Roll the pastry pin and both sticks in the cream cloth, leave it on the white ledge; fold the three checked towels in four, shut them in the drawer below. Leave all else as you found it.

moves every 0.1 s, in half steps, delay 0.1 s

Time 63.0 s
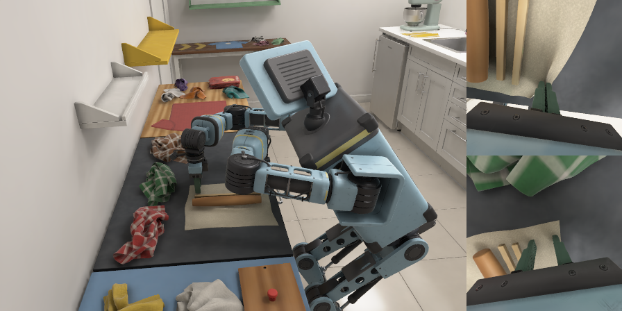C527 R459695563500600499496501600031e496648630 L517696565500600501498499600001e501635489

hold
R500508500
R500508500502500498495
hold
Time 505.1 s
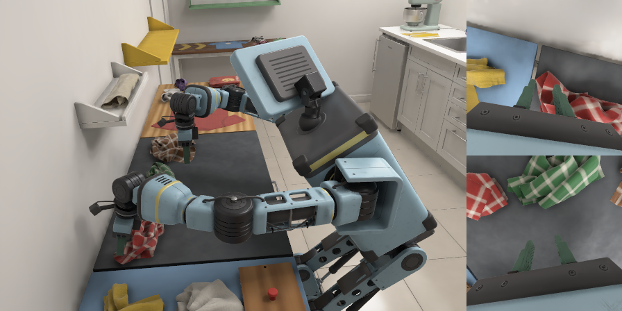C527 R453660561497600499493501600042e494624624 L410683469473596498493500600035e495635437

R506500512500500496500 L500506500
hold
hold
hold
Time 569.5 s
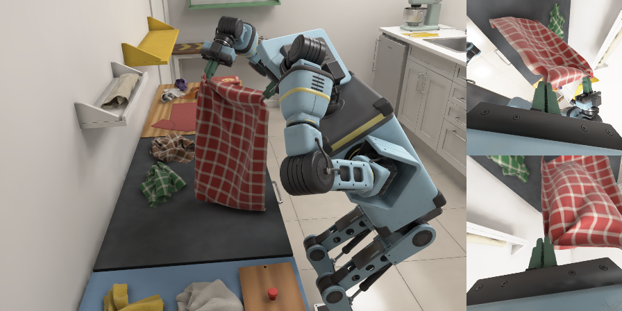C527 R475586564457565437590520460002e533590653 L523587523459568560436431534002e539606437

R500494502e514488504 L500494498500502504500
Re502498500
hold
hold
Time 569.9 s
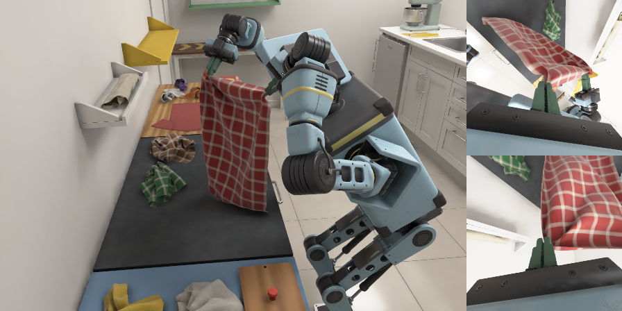C527 R475585564456564438589520458002e535588654 L524585522458567561439429535002e539606437

hold
hold
hold
hold
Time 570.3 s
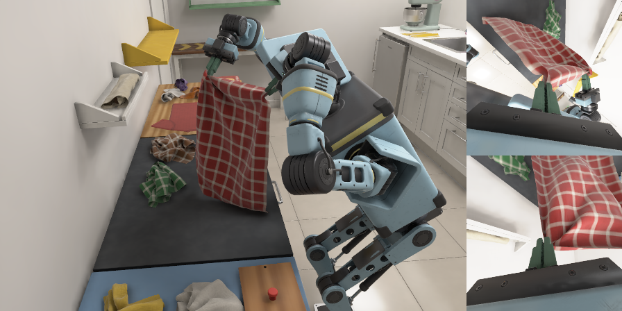C527 R476584564456564438589520458002e535588654 L524585522458567561439429535002e539606437

hold
hold
hold
hold
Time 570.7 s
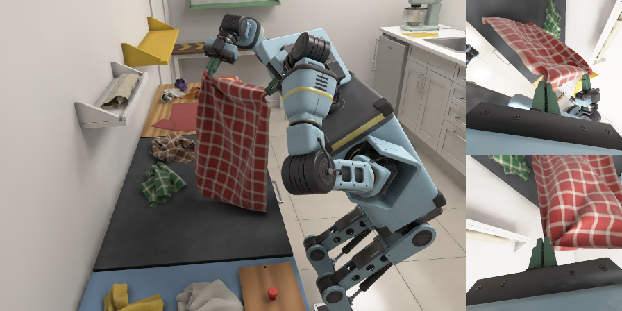C527 R476584564456564438589520458002e535588654 L524585522458567561439429535002e539606437

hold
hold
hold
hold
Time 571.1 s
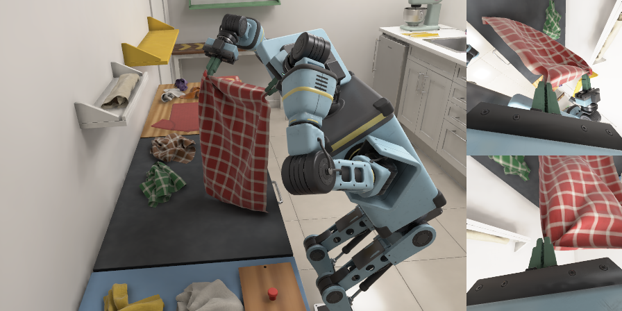C527 R476584564456564438589520458002e535588654 L524585522458567561439429535002e539606437

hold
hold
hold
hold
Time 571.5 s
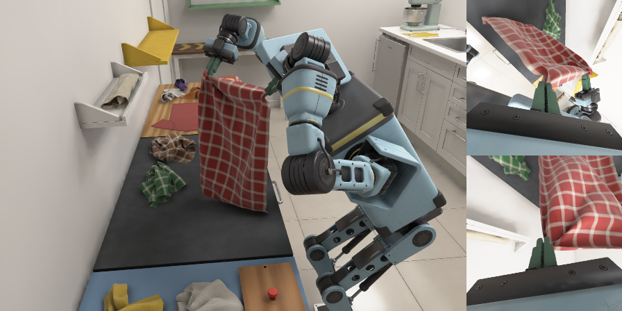C527 R476584564456564438589520458002e535588654 L524585522458567561439429535002e539606437

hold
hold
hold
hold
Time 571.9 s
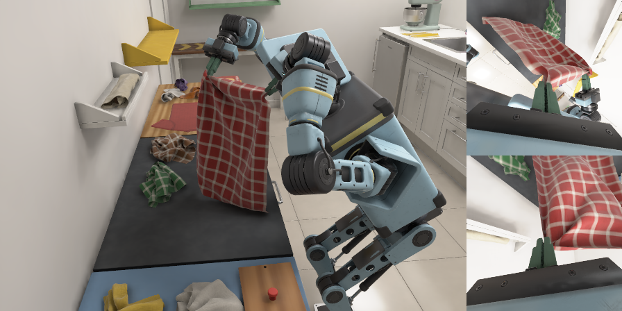C527 R476584564456564438589520458002e535588654 L524585522458567561439429535002e539606437

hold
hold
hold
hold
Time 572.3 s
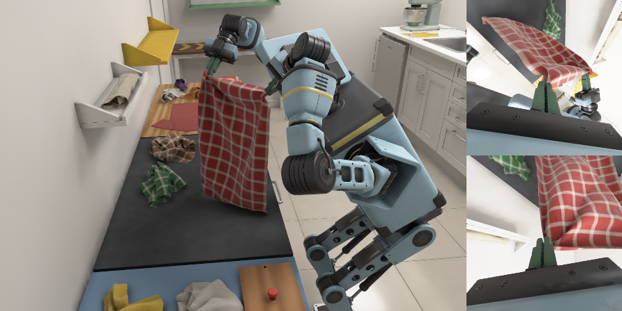C527 R476584564456564438589520458002e535588654 L524585522458567561439429535002e539606437

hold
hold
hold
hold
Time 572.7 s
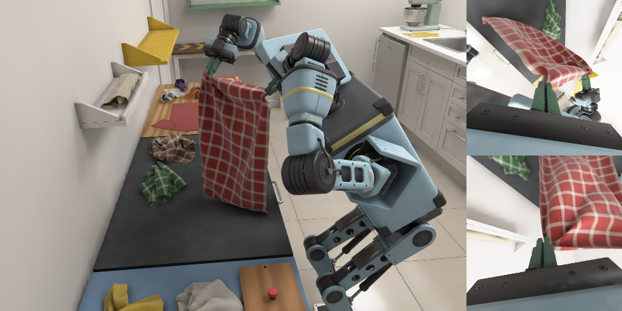C527 R476584564456564438589520458002e535588654 L524585522458567561439429535002e539606437

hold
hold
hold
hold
